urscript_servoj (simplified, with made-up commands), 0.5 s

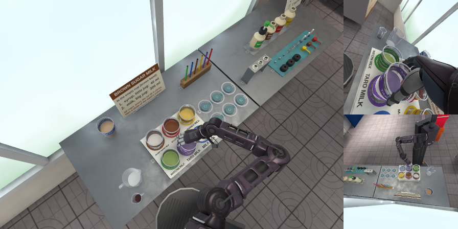R joints 102 135 -114 125 101 -55 -48, 203 -401 197, 0 0 -100, 86 51 0, 81, tips 11 -7 104, 18 97 100, 2 90 103, -13 86 101, -24 95 80. Torso joints 740. Base. Camera 220 -132 1186, 11 -36 -93, -94 -34 2
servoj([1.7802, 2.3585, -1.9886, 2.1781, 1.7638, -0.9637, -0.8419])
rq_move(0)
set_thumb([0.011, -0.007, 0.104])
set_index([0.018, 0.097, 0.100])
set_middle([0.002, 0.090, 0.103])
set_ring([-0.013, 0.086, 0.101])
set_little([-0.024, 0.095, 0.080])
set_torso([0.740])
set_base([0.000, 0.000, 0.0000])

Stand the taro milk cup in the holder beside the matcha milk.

servoj([1.8441, 2.3438, -2.1825, 2.1065, 1.6965, -0.8607, -0.9107])
rq_move(23)
set_thumb([0.008, 0.007, 0.106])
set_index([0.018, 0.098, 0.099])
set_middle([0.003, 0.081, 0.104])
set_ring([-0.012, 0.077, 0.102])
set_little([-0.023, 0.096, 0.080])
